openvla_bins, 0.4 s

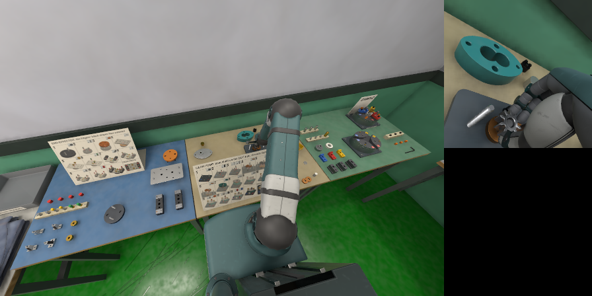R 245 -19 1070, -1 59 80, 21 -79 58, 24, tips 15 27 124, 21 66 125, 4 65 125. Base. Camera 900, 0 -60 -80

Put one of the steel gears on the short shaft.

128 133 134 128 128 128 24 128 128 128 128 128 128 128 128 128 128 128 128
